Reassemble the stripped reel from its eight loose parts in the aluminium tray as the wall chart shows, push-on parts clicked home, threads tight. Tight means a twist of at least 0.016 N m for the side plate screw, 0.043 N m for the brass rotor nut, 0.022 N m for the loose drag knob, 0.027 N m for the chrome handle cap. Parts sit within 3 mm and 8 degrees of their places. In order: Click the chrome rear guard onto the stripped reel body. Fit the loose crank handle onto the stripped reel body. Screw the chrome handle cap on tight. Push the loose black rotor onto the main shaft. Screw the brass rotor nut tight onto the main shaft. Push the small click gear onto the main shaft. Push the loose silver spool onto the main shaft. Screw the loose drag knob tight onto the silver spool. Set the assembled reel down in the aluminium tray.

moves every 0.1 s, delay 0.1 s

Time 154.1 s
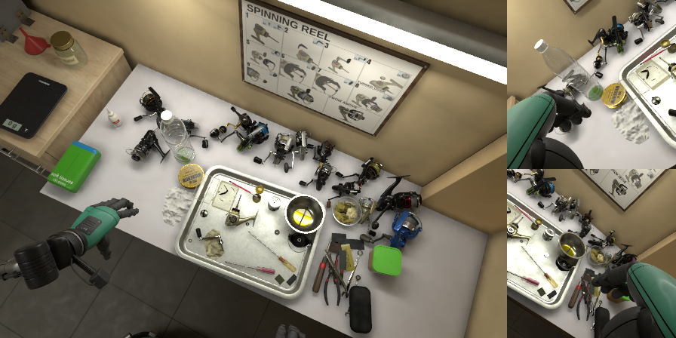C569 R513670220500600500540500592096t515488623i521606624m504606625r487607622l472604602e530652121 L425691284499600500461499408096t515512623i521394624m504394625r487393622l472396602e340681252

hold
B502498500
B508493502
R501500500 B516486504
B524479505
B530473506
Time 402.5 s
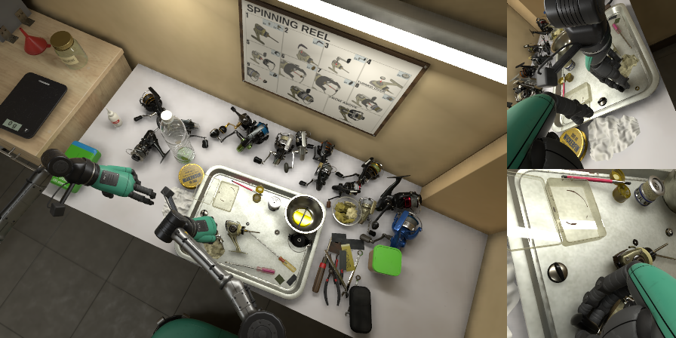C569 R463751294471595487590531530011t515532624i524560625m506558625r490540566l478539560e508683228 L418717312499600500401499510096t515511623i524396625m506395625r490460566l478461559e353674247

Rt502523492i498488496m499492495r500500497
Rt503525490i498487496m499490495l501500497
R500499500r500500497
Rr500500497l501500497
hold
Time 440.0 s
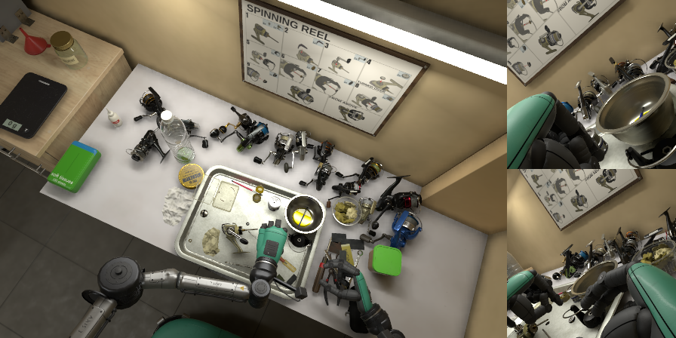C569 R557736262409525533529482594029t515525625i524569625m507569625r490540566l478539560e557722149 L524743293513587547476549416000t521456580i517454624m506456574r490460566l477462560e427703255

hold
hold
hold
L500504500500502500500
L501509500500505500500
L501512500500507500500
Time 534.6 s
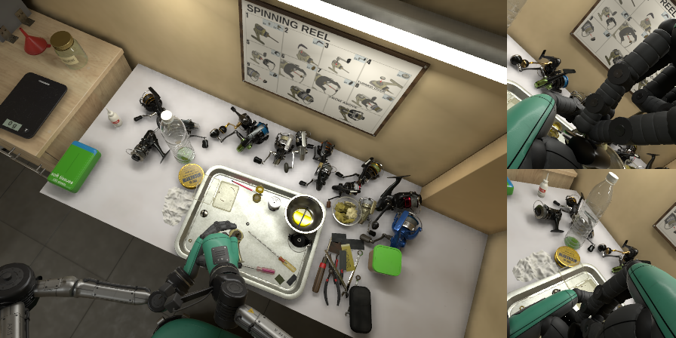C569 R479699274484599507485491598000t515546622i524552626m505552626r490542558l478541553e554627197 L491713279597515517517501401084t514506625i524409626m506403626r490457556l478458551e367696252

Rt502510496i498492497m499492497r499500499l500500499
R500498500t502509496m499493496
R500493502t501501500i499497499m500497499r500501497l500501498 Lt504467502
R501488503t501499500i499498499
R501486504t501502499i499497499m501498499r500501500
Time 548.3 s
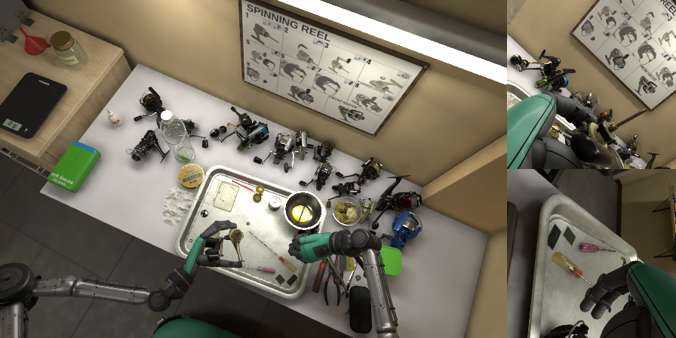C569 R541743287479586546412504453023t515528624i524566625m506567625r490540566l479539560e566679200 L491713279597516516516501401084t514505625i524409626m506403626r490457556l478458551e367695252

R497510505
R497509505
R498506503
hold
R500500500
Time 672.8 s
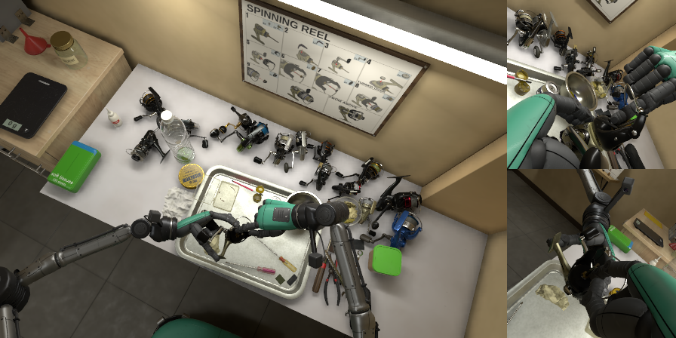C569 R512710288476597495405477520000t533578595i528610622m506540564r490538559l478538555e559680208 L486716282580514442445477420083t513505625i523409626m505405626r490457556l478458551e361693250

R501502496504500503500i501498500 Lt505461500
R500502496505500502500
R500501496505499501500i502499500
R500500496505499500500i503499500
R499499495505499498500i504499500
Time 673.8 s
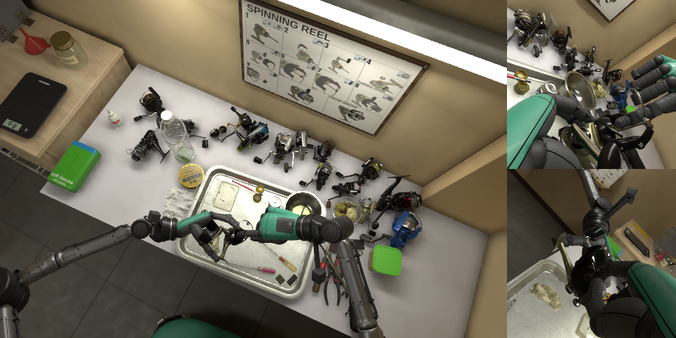C569 R512710286474596508405473518000t533578595i528608621m506540564r490538559l478538555e564683202 L486716281580514441445477420082t512505625i523409626m505406626r490457556l478458551e361693250

R499500498i504499501
R499500499
R501499501i504501500
R502499503
R502499504
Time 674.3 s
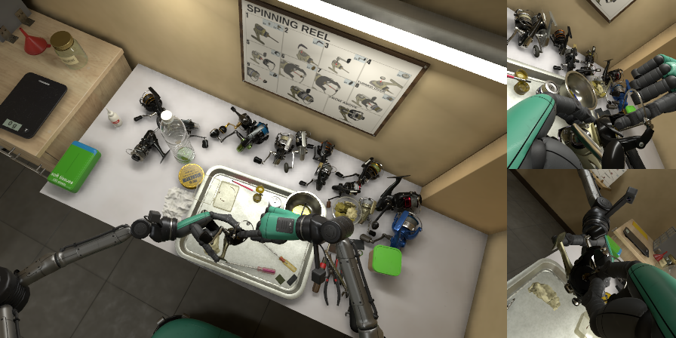C569 R513710287474596508405473518000t533578595i530609622m506540564r490538559l478538555e563683202 L486716281580514441445477420082t514505625i523409626m505406626r490457556l478458551e361693250

R503498504i502501499
R504497502
R505496501
R506496500i500499500
R506497499
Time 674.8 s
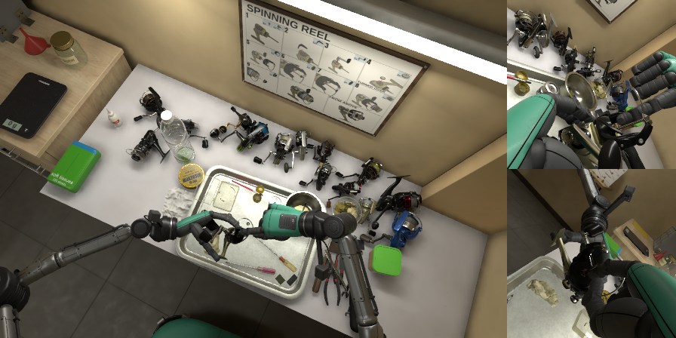C569 R515709288474596508405473517000t533578595i531610621m506540564r490538559l478538555e562682203 L486716282580514442445477420082t515505625i523409626m504406626r490457556l478458551e361693250

R507498497i499500501
R508499496i498500500e504496496
R508498495
R507498495 Lt502461500i500523500m500513499
R504499493
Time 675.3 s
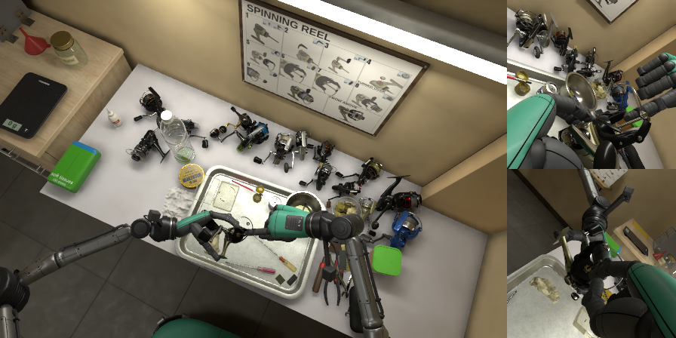C569 R518708287474596508405473517000t533578595i529609621m506540564r490538559l478538555e564681201 L486716282580514442445477420082t516505625i523409626m504406626r490457556l478458551e361693250

R502500492
R502500492
R501500492 Lt501461500i499524499m500514499
R498499492
R497499493
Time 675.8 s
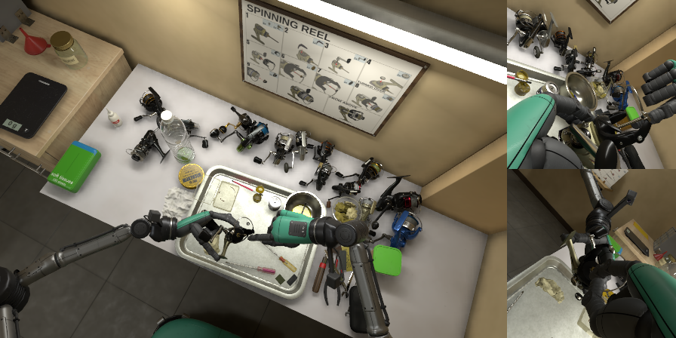C569 R519709283474596508405473517000t533578595i529609621m506540564r490538559l478538555e567682198 L486716282580514442445477420082t515504625i523408626m505406626r490457556l478458551e361693250

hold
hold
hold
R497496504
R494493508
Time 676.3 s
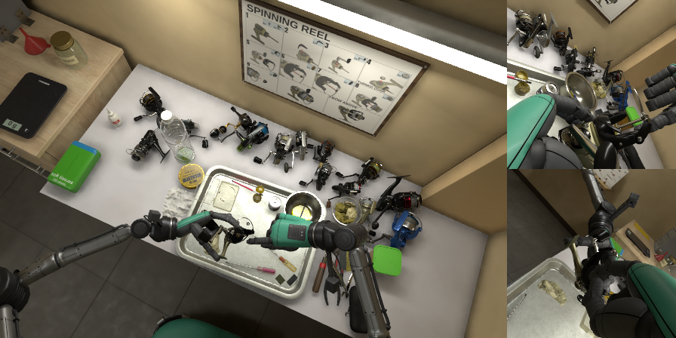C569 R519708282474596508405473517000t533578595i529609621m506540564r490538559l478538555e567682198 L486716282580514442445477420082t515504625i523408626m505406626r490457556l478458551e361693250

R493492507
R495495504
R496496502
R496496502
R495496502i499500500 Lt501461500
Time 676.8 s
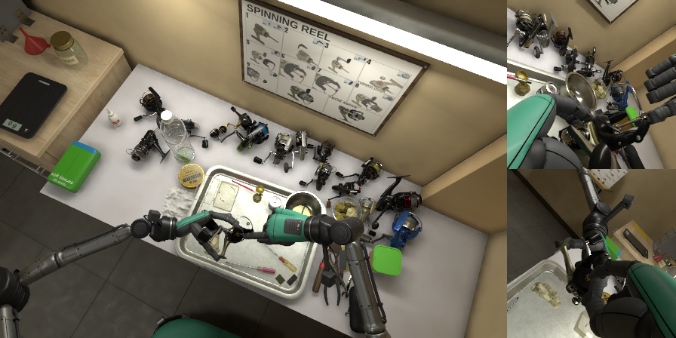C569 R516706285474596508405473517000t533578595i529609621m506540564r490538559l478538555e565681201 L486716282580514442445477419082t515504625i523408626m505406626r490457556l478458551e361693250

R494496503
R493495504i499501500
R493495504
R494496503i499504499
R494497503
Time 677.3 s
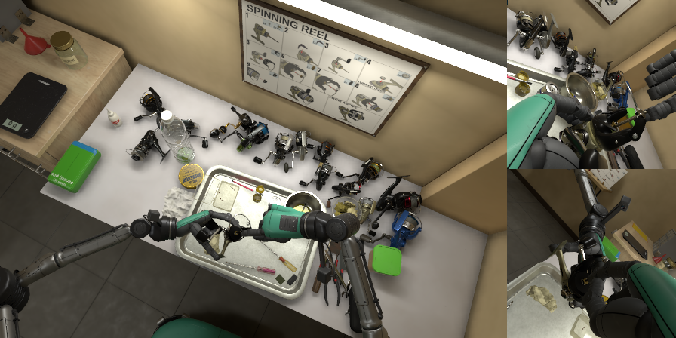C569 R513704286474596508405473517000t533578595i529603623m506540564r490538559l478538555e563680203 L486715282580513442446477419082t514504625i524408626m505406626r490457556l478458551e361693249

Ri499507498
Ri499508498
hold
Ri499510497
Ri500511495
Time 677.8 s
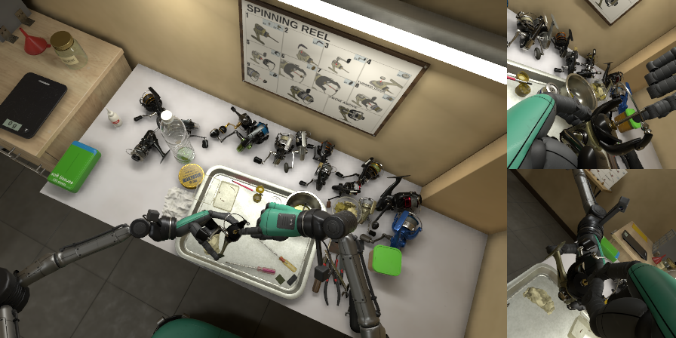C569 R512704287474596508405473517000t533578595i528605624m506540564r490538559l478538555e563680203 L486715282581513442446477419082t514505625i524408626m505406626r490457556l478458551e361693249

Ri500512495
R500500500498500500500
R503501500497500499500
R504501499496500498500i500510496
R504502499496501498500i500510495
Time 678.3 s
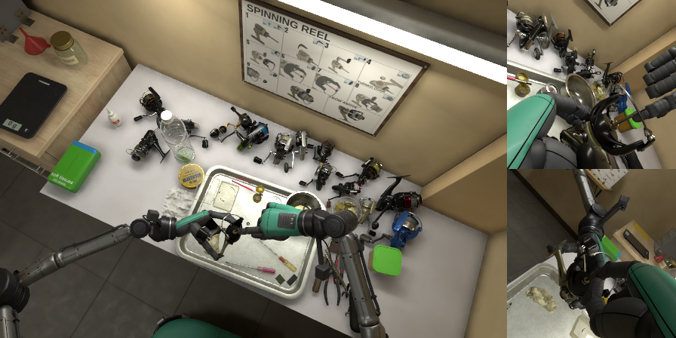C569 R514704287475597505405474517000t533578595i529610622m506540564r490538559l478538555e562679204 L486715282581513442446477419082t514505625i524408626m505406626r490457556l478458551e361693249

R502505499i500507496
R499508500
R497510500
R496511500
Lt502462500i498524499m501514499
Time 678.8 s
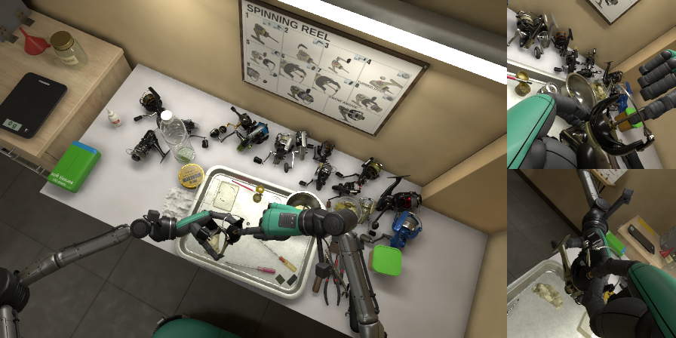C569 R514708287476597503405476518000t533578595i529614619m506540564r490538559l478538555e562681204 L486716282580513442446477419082t514504625i524408626m505406626r490457556l478458551e361693249

R498503500
R499500500i499503499
hold
Ri499502499
Ri499500500
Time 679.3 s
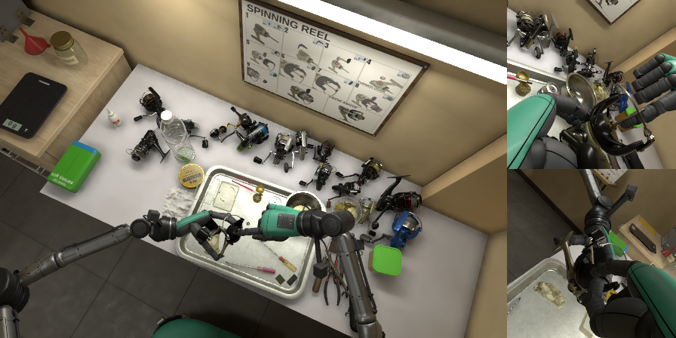C569 R513709287476597502405476518000t533578595i529614620m506540564r490538559l478538555e562681204 L486716282580513442446477419082t514505625i524408626m505406626r490457556l478458551e361693249

R499500498501500500500i499499500
R499501495503500499500e507498492
R497500493504500497500i499499500
R495499493504500496500 Lt504462500
R493497496503501495500i500500501
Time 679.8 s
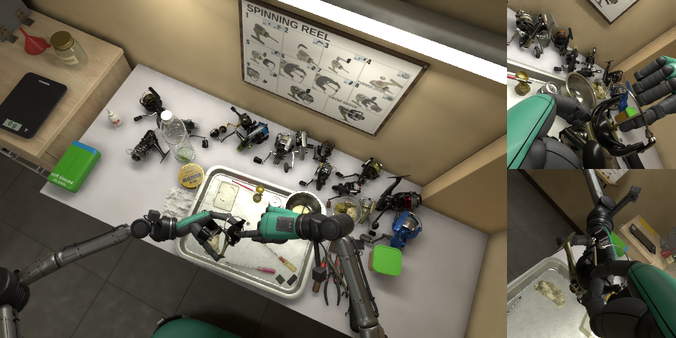C569 R513709285479597506404478517000t533578595i528611620m506540564r490538559l478538555e564680202 L486716282580514442445477419082t513505625i524408626m505406626r490457556l478458551e361693250

R492497498502501495500i500499501
R493496499501500496500
hold
R499499499500500499500
hold
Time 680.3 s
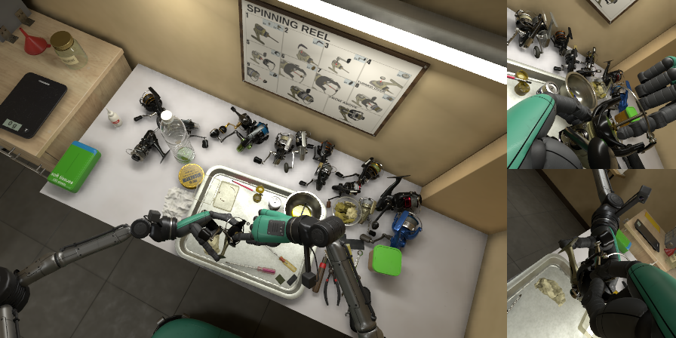C569 R510708284485598509403483517000t533578595i528610621m506540564r490538559l478538555e564679202 L486716282580514442445477420082t514504625i524408626m505406626r490457556l478458551e361693250

hold
R503499498
R507497497
R511490496
R512481495
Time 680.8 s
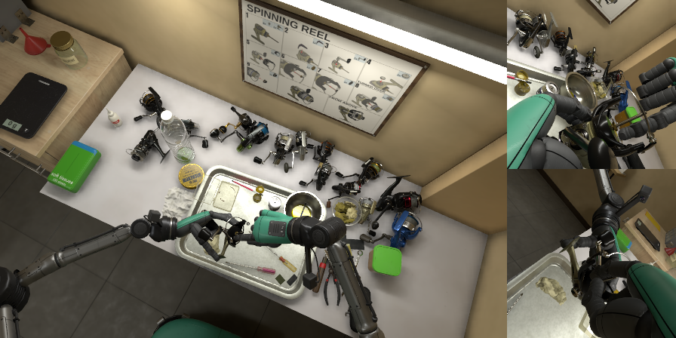C569 R512708284485599509403484517000t533578595i528610621m506540564r490538559l478538555e565679201 L486716282580514442445477420082t514504625i524408626m505406626r490457556l478458551e361693250

R512476495
R512476495
R513476496499500500500
R512477496
R507485497
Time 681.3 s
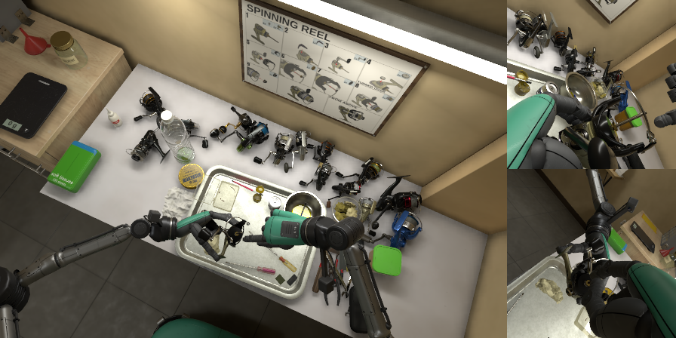C569 R518696281485598508403483517000t533578595i528610621m506540564r490538559l478538555e567674199 L486716282580514442445477420082t514504625i524408626m505406626r490457556l478458551e361693250

hold
R500499500
hold
hold
Rt500498502i500499500
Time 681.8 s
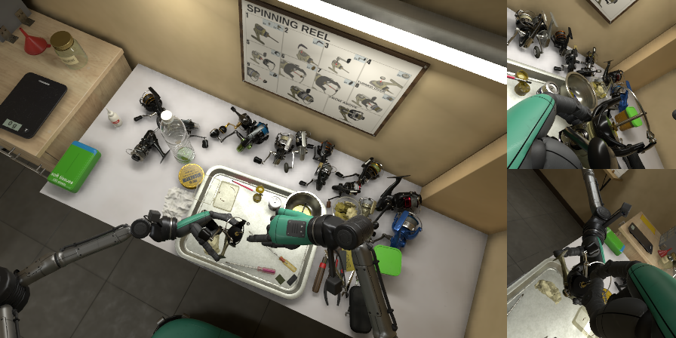C569 R519694281485599508403484517000t533578595i528610621m506540564r490538559l478538555e567674199 L486716282580514442445477420082t514504625i524408626m505406626r490457556l478458551e361693250

Rt499485515i499498501m500498512
Rt493453531i497497503m500510541r500500502l501500501
Rt488426528i496495503m500541557r501501503l501500502
Rt487433515i497497502m501565546r500502506l501501504 Lt504462500i497525499m501514499
Rt488452499m501556521r500502505
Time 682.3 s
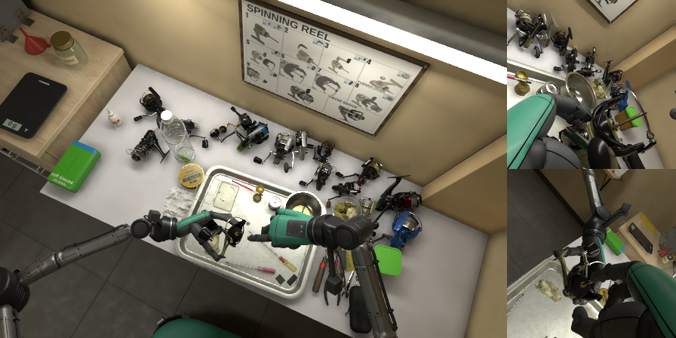C569 R519694281485599508403484517046t525522628i525606624m506561616r490538561l478538556e567674199 L486716282580514442445477420082t514505625i524408626m505406626r490457556l478458551e361693250

Rt493477495i499500500m500531502
Rt496489497
Rr500501501l500501501
Rm500501500
Rt500501500i500496501m500497500
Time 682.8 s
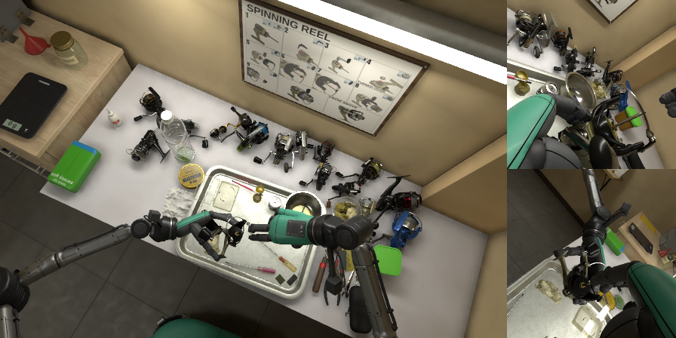C569 R519694281485599508403484517096t515488623i524606624m506606625r490540565l478539559e567674199 L486716282580514442445477420082t515505625i522408626m505406626r490457556l478458551e361693250

R500494499t500507501i500491501m500491500
R500486499t500509501m500489500e500491501
R500481500t500508501i500494500m500494500
R500481500t500502500i500499500m500499500
R499483500t500506501i500496501m500497501r500500499l501500499 Lt501462500i499525499
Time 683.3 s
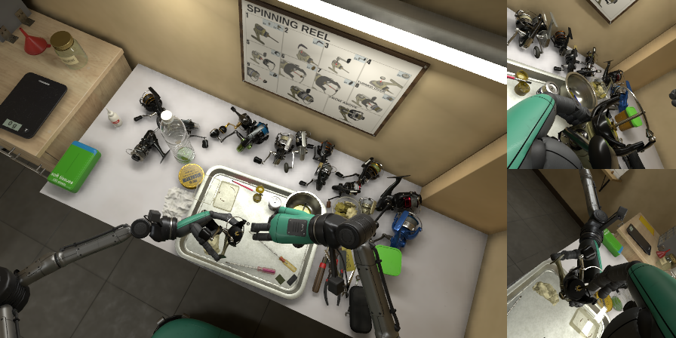C569 R519688281485598508403483517083t515497624i524596625m506596625r490541566l478539560e567671200 L486716282580514442445477420082t515504625i522408626m505406626r490457556l478458551e361693250

R498484500500501500500t500501500i500499500m500499500r500499500l501500500
R496487500500506499500t500505500i500497500m500497500r500500499l501500499 L501497499500500497500
R494491500499513499500t500499500i500501500m500499500r500500501l500500501 L501495499499501493500
R492495501499518499500t500499500i501500500 L501493498498501491500e504523491
R490497501499520499500t500499500i500501500 L501493499498501490500e505527488
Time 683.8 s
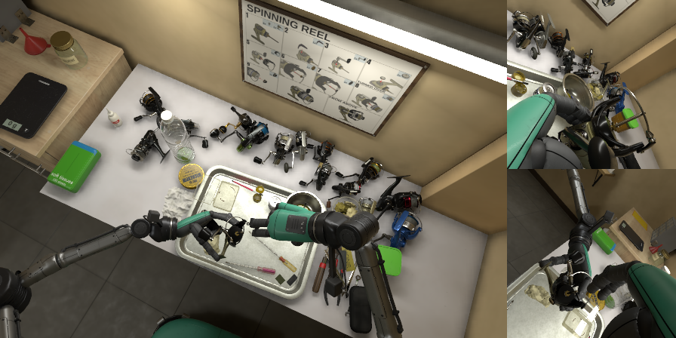C569 R518682281487599509405485529078t515500625i524594626m506593625r490540566l479539559e568668199 L487714282580509441444479420082t514504625i522408626m506406626r490457556l478458551e362697248

R489498501498519499500i500499500m500501500 L501493499499500490500e507528487
R490498501498519499500 L502493499499500489500e509527487
R490498501499519499500 L502493498498501489500e510527487
R490498501499520499500 L502493498498501490500e512527487
R490498501499519499500 L502493498498501490500e513526486
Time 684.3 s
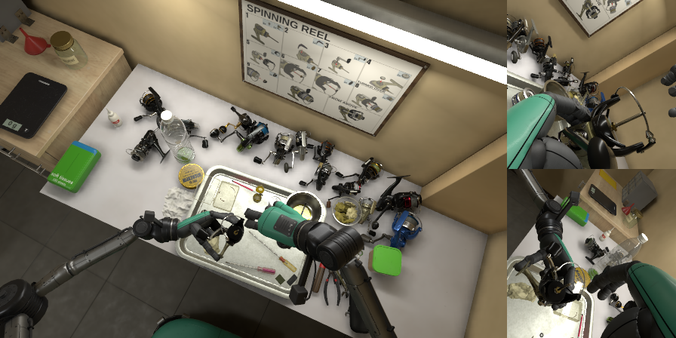C569 R513681282492599509420488559079t515500625i524594626m506594625r490540566l479539560e570665195 L488710281580493440439487421082t514504625i522408626m506406626r490457556l478458551e367711241

R490498502499519499500 L502493499499500490500e515525486
R490498502499519499500 L501495499499500493500e511517489
R490499501498519499500 Le506508495
R489498501499519499500
R489498502499520499500e496487504 L500499500500500499500
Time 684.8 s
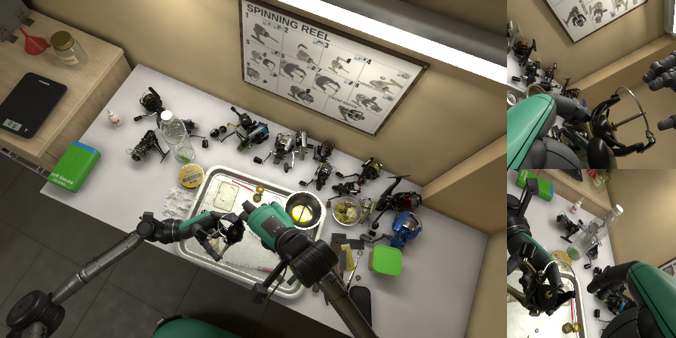C569 R508681283497600508444492582079t515500625i524593626m506594625r490540566l479539560e569660196 L488708281578483440438493422082t514504625i522408626m506406626r490457556l478458551e371718237

R490498502499520499500e494486506
R490498502498519499500e492487509
R490498502498519499500e491488510
R490499502498519498500
R490497502499519498500
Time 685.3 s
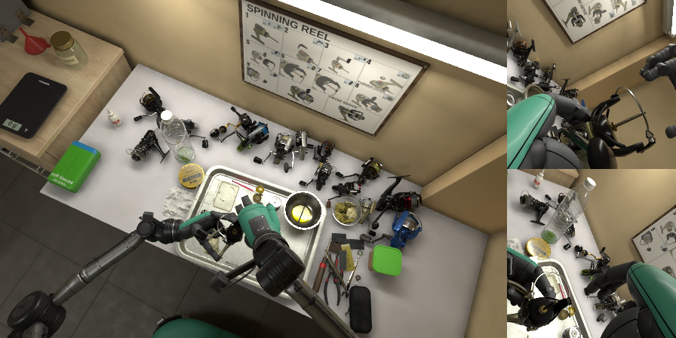C569 R503680285500600505474495597079t515500625i524593626m506594625r490540566l479539560e565654200 L488708281578483440438493422082t514504625i522408626m506406626r490457556l478458551e371718237

R490498501499519499500
R490498501499520499500
R490498502498520498500
R490498503498519498500
R490498503499519499500
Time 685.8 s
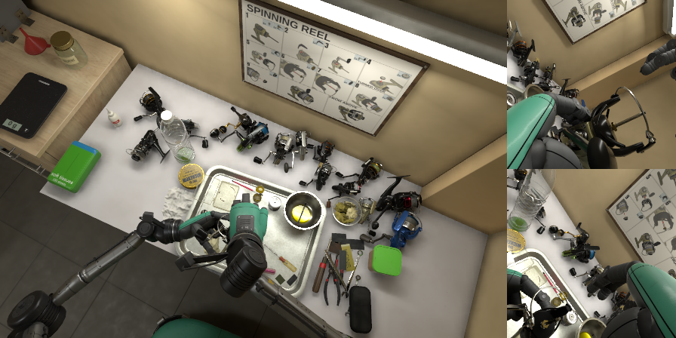C569 R498679286504600501508499600079t515500625i524593626m506594625r490540566l479539560e557649207 L488708281578483440438493422082t514504625i522408626m506406626r490457556l478458551e371718237

R491498502499519499500e479486514
R491498501499519498500 Li500525499m500514499
R490498502498519498500 L500499499
R490499502498519499500
R493498502499513499500
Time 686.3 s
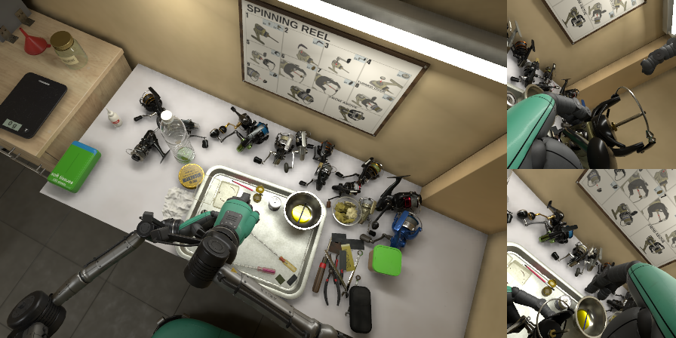C569 R493679287505600496540501592079t515500625i524593626m506594625r490540566l479539560e546644214 L488708281578483440438493422082t514504625i523408626m506406626r490457556l478458551e371718237

R497499500500506499500
hold
hold
hold
R500507500500499499500
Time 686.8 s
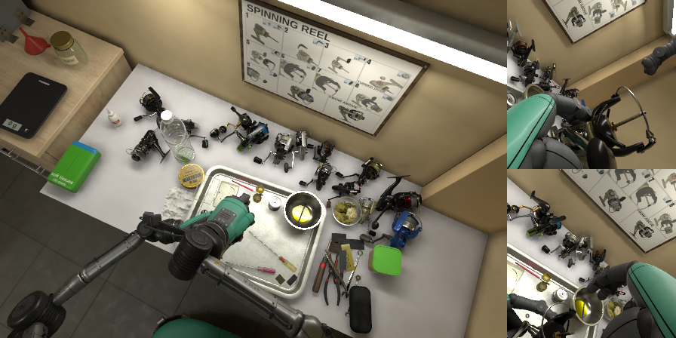C569 R492679287506600495548501588079t515500625i524593626m506594625r490540566l479539560e544643216 L488708281578483440438493422082t514504625i524408626m506406626r490457556l478458551e371718237

R500515500499498498500
R500520499499498498500
R500520499499498498500
R501519499500498497500
R501519499500498497500 Lt504462500
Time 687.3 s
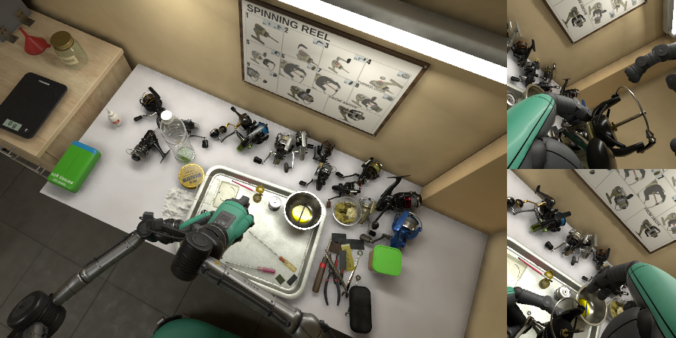C569 R492686287509599494546501589079t515500625i524593626m506594625r490540566l479539560e545647216 L488708281578483440438493422082t514504625i524408626m506406626r490457556l478458551e371718237

R501515498e501504501
R501512499e502501499
R501510499
R501509499
R501511498
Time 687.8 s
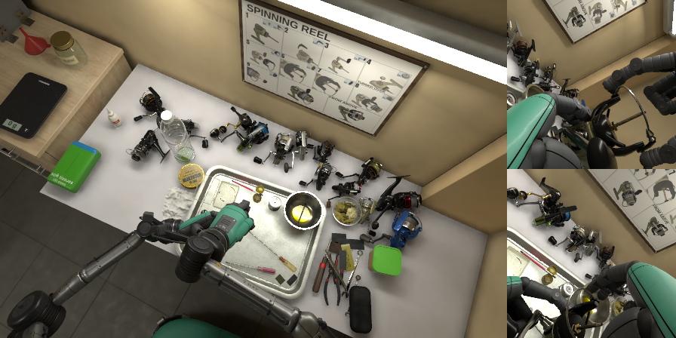C569 R493693287511599495544500590079t515500625i524593626m506594625r490540566l479539560e546648216 L488707281578483440438493422082t515505625i524408626m506406626r490457556l478458551e371718237

R501509499
R500506499
hold
hold
hold
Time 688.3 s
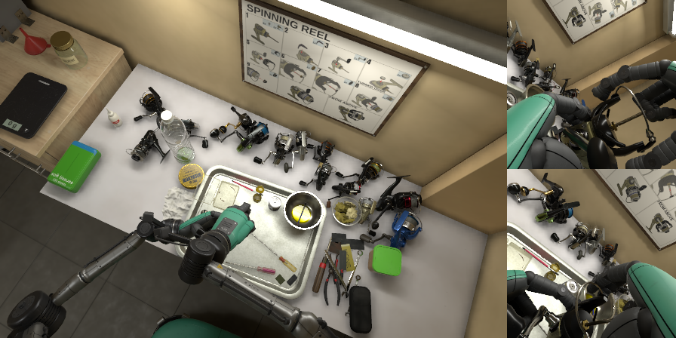C569 R493697286511599495545500590079t515500625i524593626m506594625r490540566l479539560e546650217 L488708281578483440438493422082t515505625i524408626m506406626r490457556l478458551e371718237

R500498500t500504500i500496500m500495500
R500497500
R500497500t500504500i500496500
R500497499t500506500m500497500r500500499l500500499
Rt500501500m500499500r500500499
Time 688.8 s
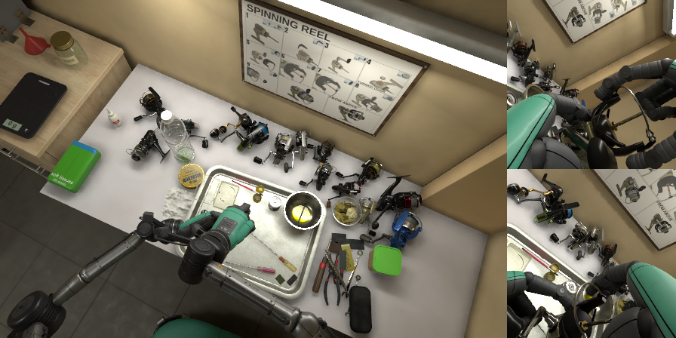C569 R493696286511599495545500590070t515504625i524589626m506589625r490540566l479539560e546649216 L488708281578483440438493422082t515505625i524408626m506406626r490457556l478458551e371718237

Rt500499500i500496500m500495500r500499500
Rm500495500r500500501
Ri500496500m500495500
Ri500496500m500495500
Ri500496500m501500500
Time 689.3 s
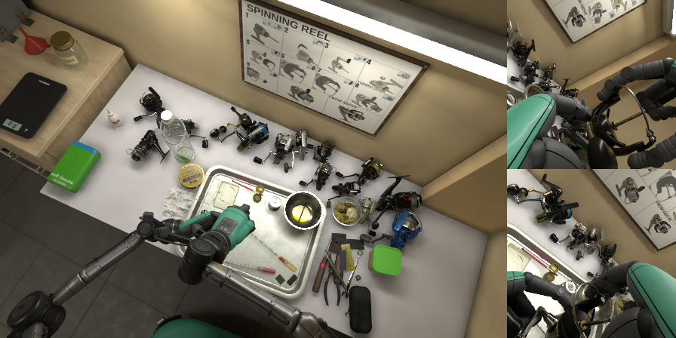C569 R493696286511599495545500590066t515504625i524585626m506584625r490540566l478539559e546649216 L488708281578483440438493422082t515505625i524408626m506406626r490457556l478458551e371718237

Ri500501500m500501500
Rt500511500i500496500m500495499r500500498
Rt501523499i499490499m500489498r500500497l501500497
Rt501530497i499485499m500485497
Rr500500497
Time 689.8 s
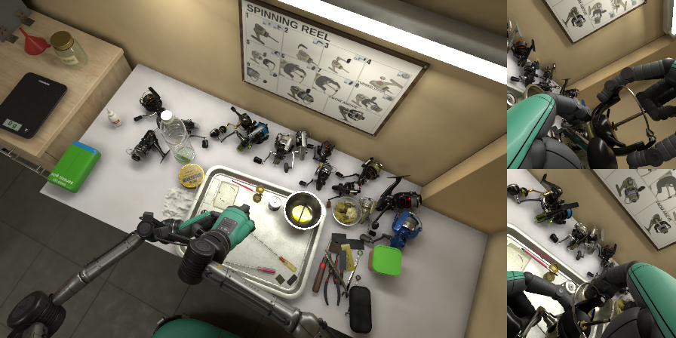C569 R493696286511599495545500590061t516507625i524583625m506583625r490540564l479539558e546649216 L488708281578483440438493422082t515505625i524408626m506406626r490457556l478458551e371718237

Rt501529496i498483498m500484497r500500497l501500498 Lt501462500
R500499500i497482498r500500497l500500498
Rr500500497l500500498
Rm501487497r500500497l500500498
hold
